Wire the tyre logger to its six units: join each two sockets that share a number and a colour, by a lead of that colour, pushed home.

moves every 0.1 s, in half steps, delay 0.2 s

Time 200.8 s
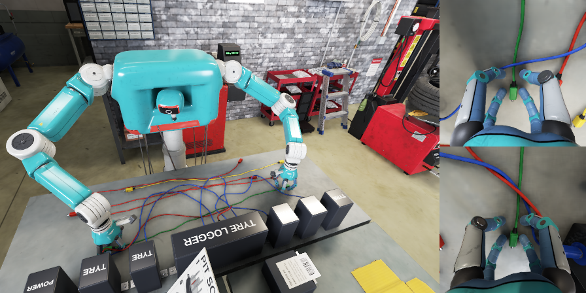C537 R418689349503600502466503406036t500475623i525500623m500525624r475500623e360612386 L586689428497600498406498535036t500524624i525500623m500475623r476500623e587618500

R502502494493516512500t500507500i493500499m500493499r507500500 L499502502505508487500t500493497i490500496m500510496r510500496
R501500496497512509500t500505497i491500496m500491496r508500496e515496493 L499500502503504491500t500494500i495500500m500505500r505500500
Rt500510495i485500492m500483492r516500492 L497500501502502494500t500496501i497500501m500503501r503500501
R500498500499502502500t500515492i479500488m500477487r523500487 L500498500i499500502m500497501r497500501
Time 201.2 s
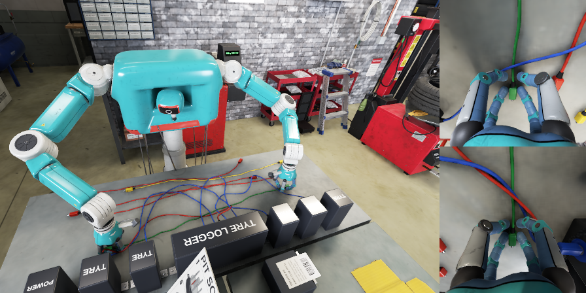C537 R418690348496600498458497409019t500485623i516500624m500517624r482500624e362613385 L587690428504600501408503540023t500518623i518500622m500481622r481500622e587618499

Rt500512494i483500491m500478488 Lt500499500i499500500m500502500r502500500
Rt500506497i491500496m500484492r516500492 Lt500493497i491500496m500511496r511500496
Rt500506497 Lt500488494i484500491m500519491r519500491
Lt500486492i481500489m500522488r522500488
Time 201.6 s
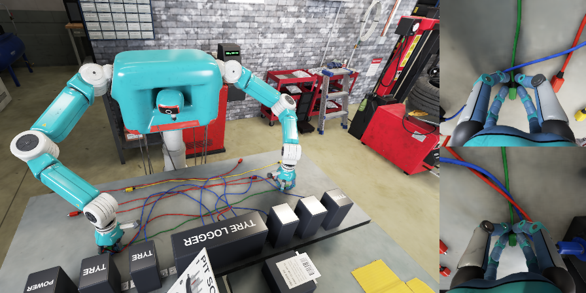C537 R418690348494600498456495411012t500489621i508500620m500515623r484500623e364612384 L586690428507600502409505541019t500514623i516500623m500482623r481500623e587618498

Lr521500488
hold
Lm500521488
hold
hold
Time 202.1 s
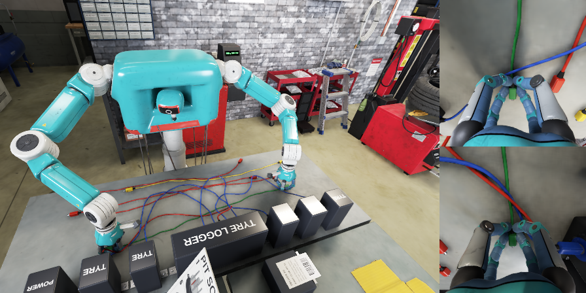C537 R418690348494600498456495411013t500489621i509500620m500515623r484500623e364612384 L587690428507600502409505541012t500510621i509500620m500485623r485500623e586618498

R498476506500496500500 L500474496500504500500
R496450511500492500500 L501446492498508499500
R493424514500488500500 L499418485498514499500
R490414516499484502500 L489408479498520499500
R483424511499476502500 L460418468494526498500
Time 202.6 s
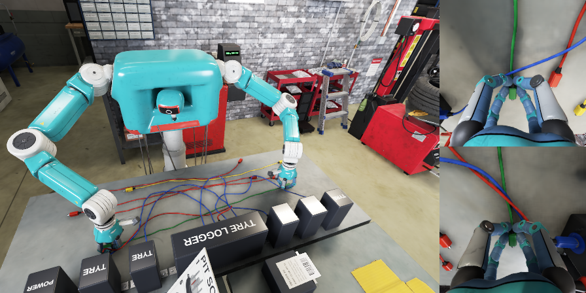C537 R418685349494600498458495409013t500489621i509500620m500515623r484500623e361610384 L587685427507600501410506543012t500510621i509500620m500485623r485500623e588616498

R476446508499470502500 L428442463494532498500
R473464503500466500500 L408464462494534498500
R472476500500466500500 L402478460494534498500
R473484499499466502500 L399490463494534498500e481516446
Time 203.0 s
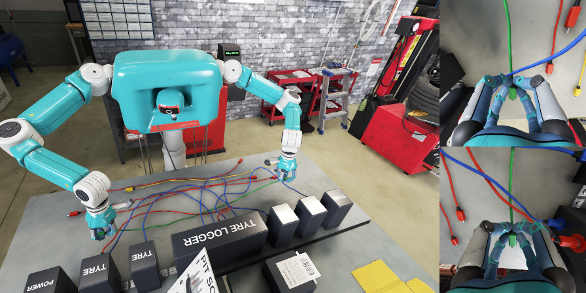C537 R414671351493600496474494404013t500489621i509500620m500515623r484500623e355601384 L579669421508600497420508559012t500510621i509500620m500485623r485500623e590611494

R473488499499466502500 L399494463494534500500
R471490498500466500500 L399496463494534500500
R471494498500466500500e475480510 L398496465494532500500
R471494498497466501500 L398496465493532502500
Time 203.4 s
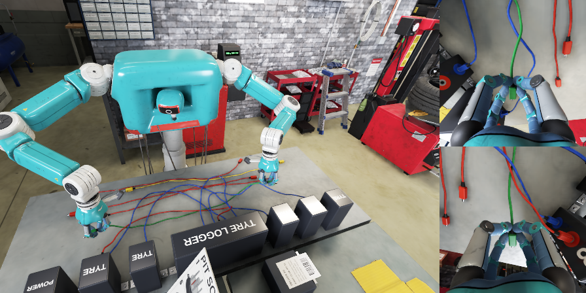C537 R409667351493600494499494400013t500489621i509500620m500515623r484500623e349597385 L557666412508599491437512577012t500510621i509500620m500485623r485500623e586615482

R472494496497468501500 L398498465493532502500
R472498496498468499500 L399498463493532502500
R470498495500466500500 L399498463493532502500
R470498495499466502500 L398498465495534502500
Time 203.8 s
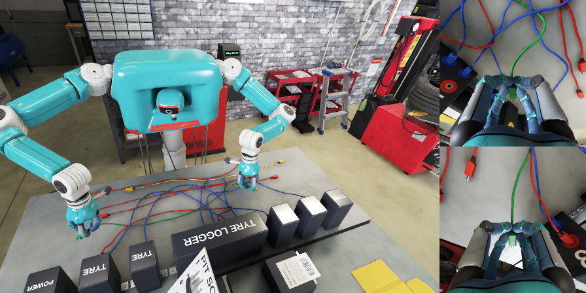C537 R403666350495599491524493403013t500489621i509500620m500515623r484500623e344593387 L536666403504599484458516589012t500510621i509500620m500485623r485500623e578620469

R472498496497466501500 L398496465495534502500
R472498496498466499500 L399496463493532502500
R470496495498466499500 L399496463493532502500
R472496496498466499500 L401498463494534504500
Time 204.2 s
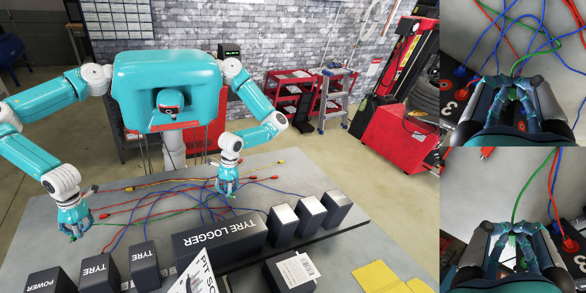C537 R397666348497599489548492413013t500489621i509500620m500515623r484500623e340591390 L514666395499598480481519596012t500510621i509500620m500485623r485500623e566622456

R472498494498466499500 L401498463494534504500
R473500492497466501500 L401496463494532504500e433488450
R474500490497468501500 L399496463494532504500
R477502487498466499500 L403500458494534504500
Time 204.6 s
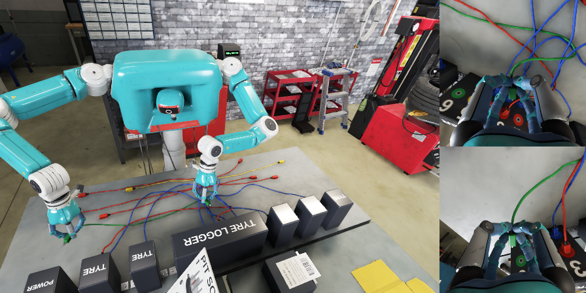C537 R391666347500599488568491428013t500489621i509500620m500515623r484500623e335589393 L492666387491597477505523597012t500510621i509500620m500485623r485500623e553622445

R482504480498468499500 L415504452496534505500
R495510468500474500500 L452510446496528505500
R509514459500482500500 L488514445497520503500
R515510459500490500500 L509512452497512501500
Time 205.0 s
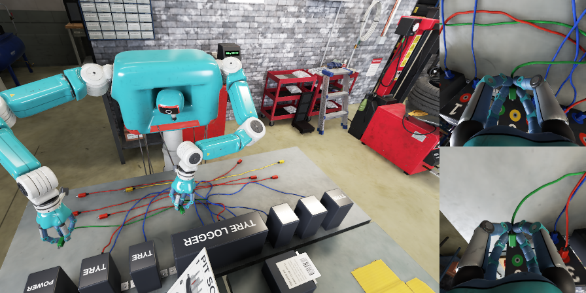C537 R386667344503599486584490446013t500489621i509500620m500515623r484500623e333588395 L471667377483596477528527592012t500510621i509500620m500485623r485500623e537619435

R512504466498494499500 L511506464
R508498479 L509500476
R505496487 L506496483
R503496491 L503496491
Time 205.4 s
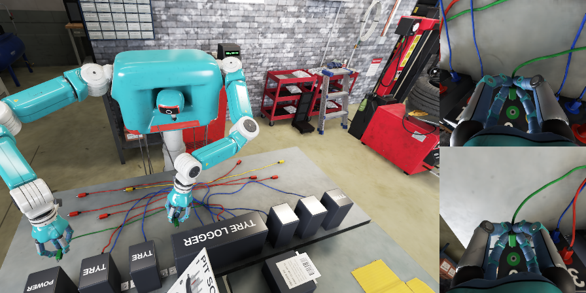C537 R388670335504599487589490455013t500489621i509500620m500515623r484500623e339592391 L471670367479595478537528589012t500510621i509500620m500485623r485500623e531616432

R502498494 L502498494
R501498498
R500496500 L500496500
hold
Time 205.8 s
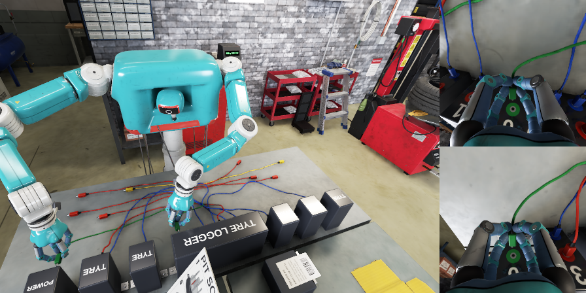C537 R389670332504599486589490455013t500489621i509500620m500515623r484500623e341592390 L472670364479595478537529589012t500510621i509500620m500485623r485500623e530615432

hold
hold
R504496489504496501500e517500487 L507496488502500501500
R510494474508492503500e534502476 L512496473504502501500
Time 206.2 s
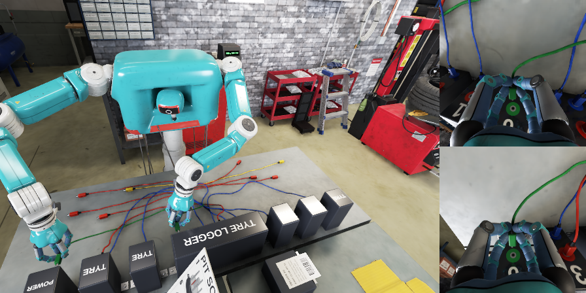C537 R389670332504599486589490455013t500489621i509500620m500515623r484500623e341593390 L472670364479595478537529589012t500510621i509500620m500485623r485500623e530615432

R512494468508492503500 L514496467504502501500
R508494473508494503500 L513496471504500501500
R505494481504496501500 L508496479
R504496489 L505496487
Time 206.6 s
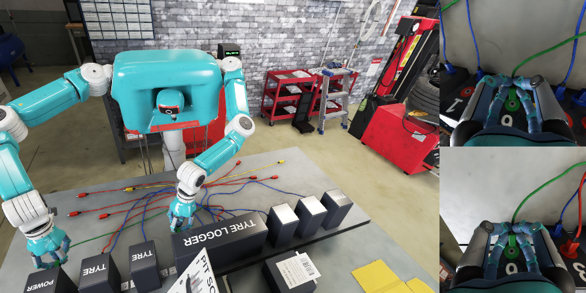C537 R391670327503600491591494459013t500489621i509500620m500515623r484500623e346593386 L474670358478596481537527589012t500510621i509500620m500485623r485500623e526613430

R503496491 L503496491
R503496491 L503496491
R505496493 L505496491
R505494491t500507496i490500494m500483491r517500491 L506496489
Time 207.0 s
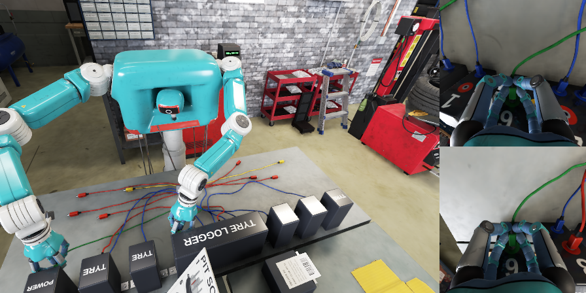C537 R391669324503600493591495460013t500489621i509500620m500515623r484500623e350594384 L475670355478596481537526589012t500510622i509500620m500485623r485500623e523610428

Rt500509495i488500493m500481490r519500490
Rt500510495i486500492m500480489r521500489
Rt500511494i485500491m500479488r522500488
hold
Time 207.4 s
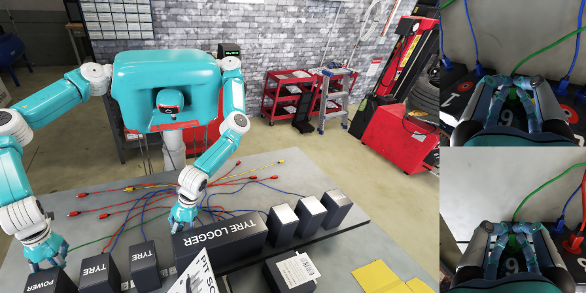C537 R391669324502600493591495460012t500489621i509500620m500514623r484500623e351594384 L475669355478596482537526589012t500510622i509500620m500485623r485500623e521610428

Rt500513492i482500488m500475485r525500485 Lt500487492i484500490m500524486r523500486
R505496491491500497500t500516489i478500484m500471480r529500480 L508496490496500499500t500486491i482500488m500525484r525500484
R507494488483500494500i477500483m500470479r530500479 L509496486492500497500t500485491m500526484
R510494484484500492500i478500484r530500480 L513496483489500496500
R512492479488500493500t500516489i477500483m500470478r531500479 L514494480487500495500
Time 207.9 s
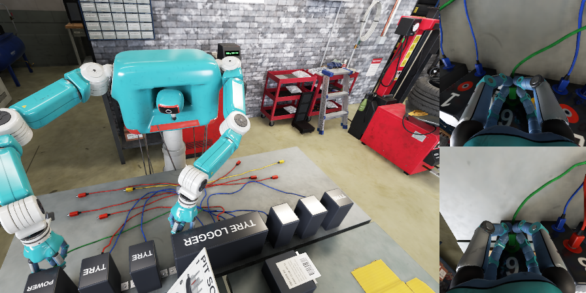C537 R392669323503599490591493460011t500490621i508500620m500514623r484500623e351594384 L476669354478596481537526589011t500509621i509500620m500485623r485500622e522610428

R513490477t500517489i476500482m500468477r532500477 L515494478489498496500t500486491
R511490483496498499500t500517488i476500481m500468476 L513496483
Li483500489m500524484r524500485
R511492483t500517489
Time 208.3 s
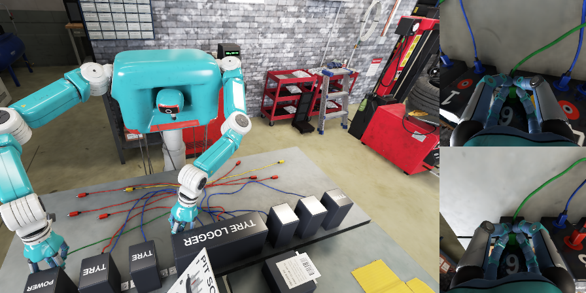C537 R392669322505599485591489460010t500491620i508500620m500514623r484500623e349595385 L476669353480595476538531587011t500509621i509500620m500485623r485500623e523610428

Lt500487492m500524485r523500486
hold
R510492484 Li484500490
R505494491 L507496492
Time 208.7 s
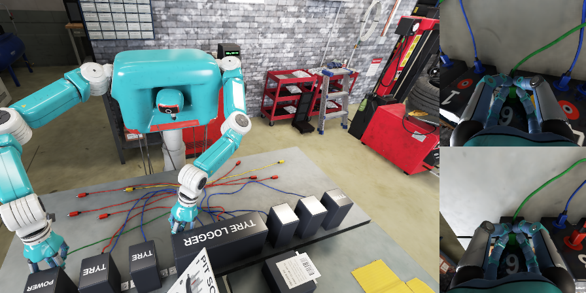C537 R392669322505599485591489460010t500491620i508500620m500514623r484500623e349595385 L476669353480595476538531587011t500509621i509500620m500485623r485500623e523610428

R503496499 L503496499
R499496502 L501498503
R499498504 L499498504m500523486
Rt500516489i477500482m500469477r532500477 L499498504
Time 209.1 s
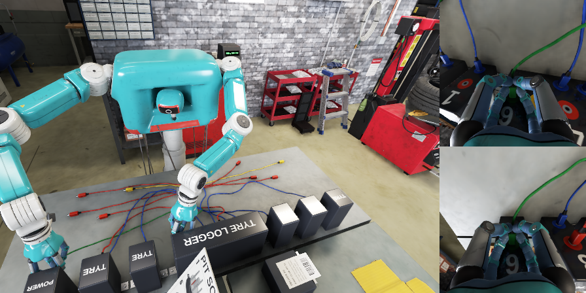C537 R392669322506599484591488460010t500491620i508500620m500514623r484500623e348594385 L476669353480595475538531587011t500509621i509500620m500485623r485500623e524611429

L499496504498500499500
hold
hold
Lt500488493i485500491r522500487
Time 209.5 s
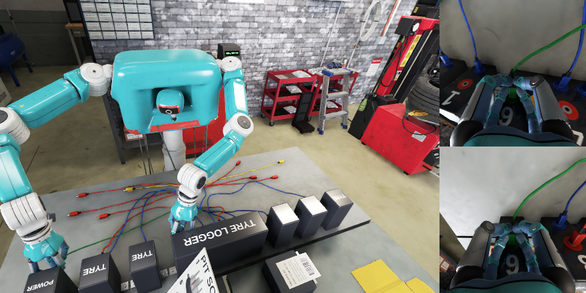C537 R392670322506598483591488461010t500491620i508500620m500514623r484500623e347594386 L476669353481595474538532587011t500509621i509500620m500485623r485500623e525611429

hold
hold
R500494504
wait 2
Rt500516490i477500483m500470478r531500478 Lt500489493i486500491m500522487
Rt500509494i485500490m500478485r523500485 Lt500495496i492500495m500515491r515500491
Rt500495500i503500499m500495495r506500495 L499496502t500506500i506500501m500502497r501500498
Rt500486503i515500503m500509500r493500500 Lt500514502i515500503m500492500r492500500
Rt500484503i517500503m500511500r491500500 Lt500515502i517500503m500490500r491500500
Ri518500504m500511501r491500501 Li515500504m500490501r491500501
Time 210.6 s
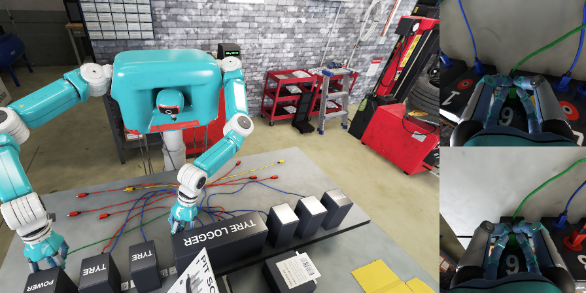C537 R392670322506598483591488461012t500490620i509500620m500515623r483500623e347594386 L476670353481595474538532587013t500511621i509500619m500484623r484500623e525612429

Rt500495501i508500502m500506501 Li506500502m500495501
Ri502500501m500502500r498500500 Lt500501500m500499500r498500500
Rt500501500 L501498503i499500500
Rm500499500r501500500 Lr501500500
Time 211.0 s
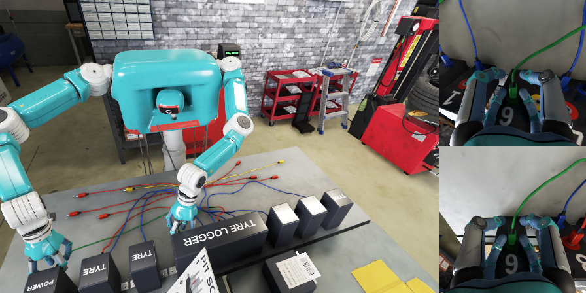C537 R392669322506598483591487461038t500474623i526500623m500525623r475500623e347594386 L476669354481595474538532587037t500525623i526500623m500475623r475500623e525611429

hold
R499496504 L498494506
R497490509500502500500 L497488509
R493478519500508500500 L497476520500494500500
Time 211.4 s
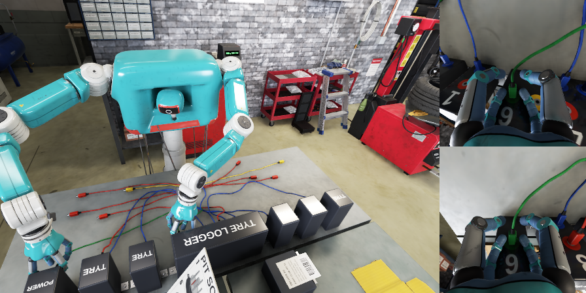C537 R392669322506598483591487461037t500475623i525500623m500525623r475500623e347594386 L476669354481595474538532587037t500525623i525500624m500475623r475500623e525612429

R493468530500514500500 L502466535503486499500
R497474542502522501500 L527474553503476497500e561508514
R502488548504530501500 L557488566503468497500e580516525
R508498548504534501500 L574502572505466498500
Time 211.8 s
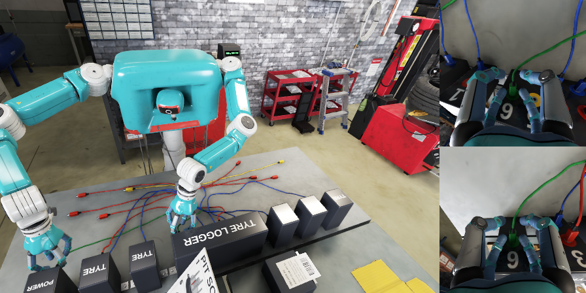C537 R391666326506598483589487456036t500475623i525500623m500525623r476500623e343591388 L476665358482595474534531589037t500525623i525500624m500475623r475500623e530612430

R511502547502536501500 L576506571508466496500
R510508548502536501500 L577508569508466496500
R508508548502534501500 L578506567505466498500
R511508547502534501500e500500500 L580508568507466498500
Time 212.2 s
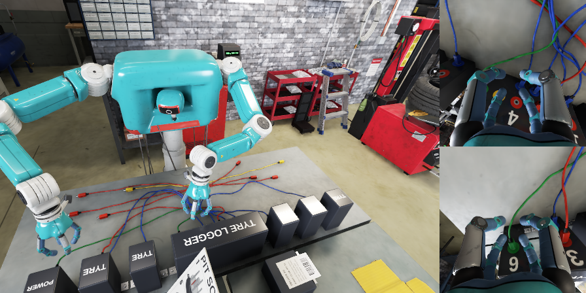C537 R393665336501599484576489436036t500475623i525500623m500525623r476500623e340590390 L490665372491596474512527595037t500525623i525500624m500475623r475500623e547617438

R511508545503536499500 L581508568507466498500
R511508545503536499500 L579508570507466498500
R511508547503534499500 L577508569507466498500
R511508547503534499500 L578508567507466498500e554502562
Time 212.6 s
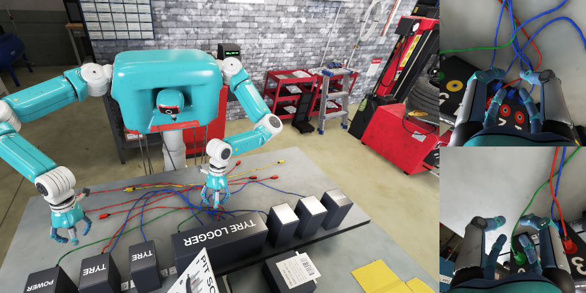C537 R395667345497599486557490418036t500475623i525500623m500525623r476500623e339590390 L508668386499597477487523596037t500525623i525500624m500475623r475500623e561621449

R511506547503536499500 L580508568507466498500
R511506545503536499500 L580508568509468499500
R511508547503534499500 L580510568508468501500
R511508547503534499500 L580508568506466500500
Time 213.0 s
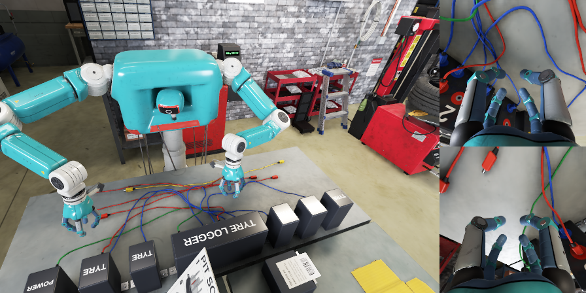C537 R397670355495599488534491406036t500475623i525500623m500525623r476500623e339592391 L525670401506598482463519591037t500525623i525500624m500475623r475500623e572622463

R511508547503534499500 L580508568506466500500
R511508547503536499500 L580508568506466500500
R511508545501536498500 L580508568508466503500
R509508544501534498500 L580508568508468503500
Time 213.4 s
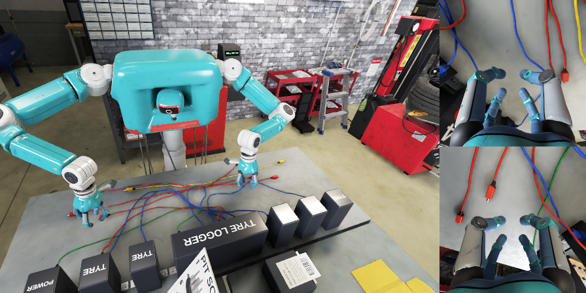C537 R399672365493599492509493401036t500475623i525500623m500525623r476500623e339596392 L542672416509599489442514580037t500525623i525500624m500475623r475500623e581621480

R509508544501534498500 L580508568506468502500
R509510546503534499500 L580508568506466502500e524460575
R509512544503534499500 L576510564506468502500e520458567
R508516535501528498500 L562514551506472502500
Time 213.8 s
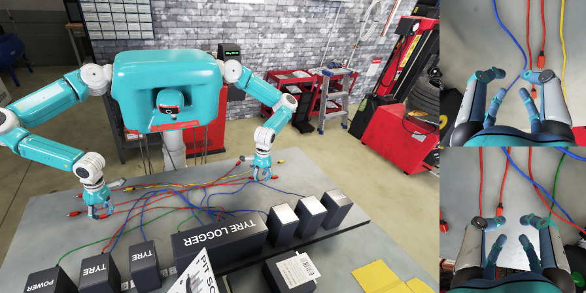C537 R401674375493600495483493402036t500475623i525500623m500525623r476500623e338599393 L559675430509600496424509564037t500525623i525500624m500475623r475500623e588615498

R504518523501522498500 L543520535504478501500
R502520511501514498500 L523522519502486501500
R500520504500510500500 L508520507502492501500
R501514503 L501514503502496501500
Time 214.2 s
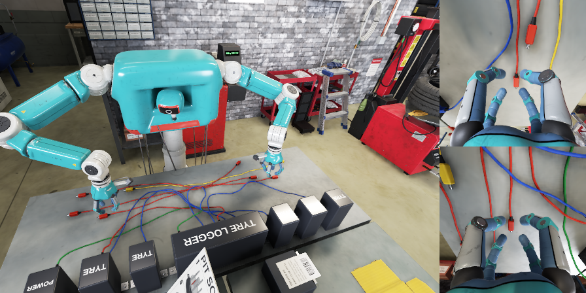C537 R403678382493600497462495408036t500475623i525500623m500525623r476500623e339604394 L573678442507600501412506547037t500525623i525500624m500475623r475500623e591609509

R499508502500502500500 L500508500500498500500
hold
hold
hold
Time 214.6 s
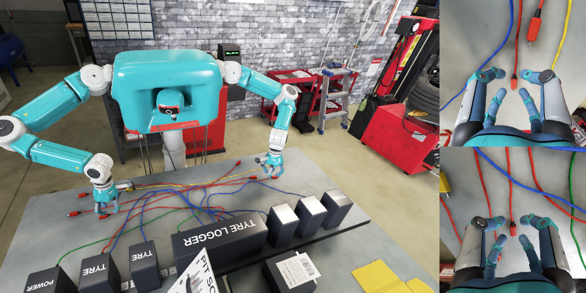C537 R403682383493600498458495409036t500475623i525500623m500525623r476500623e339606395 L574682442507600502410505543037t500525623i525500624m500475623r475500623e590611509

hold
hold
R501498498
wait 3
R494508498501494498500 L505508504500504500500
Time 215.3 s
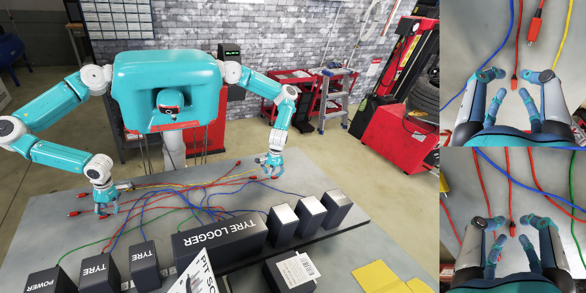C537 R403682382493600498458495409036t500475623i525500623m500525623r476500623e339607395 L574682442507600502410505543037t500525623i525500624m500475623r475500623e590611509

R487518495501490498500e495496502 L510520508500508500500
R487522495500490500500 L508524507500508500500
R491520497 L505520504500506500500
R496520499500498500500 L501518503
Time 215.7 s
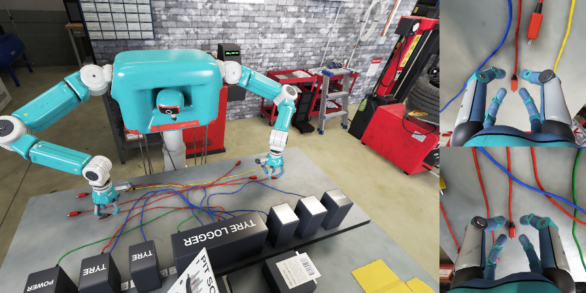C537 R402684382494600498461496408036t500475623i525500623m500525623r476500623e339606395 L575684443507600502411505545037t500525623i525500624m500475623r475500623e590611510

R497518501500498500500 L499518502
R499514502 L499514502
R499510502 L499508502
R499506502 L499504502
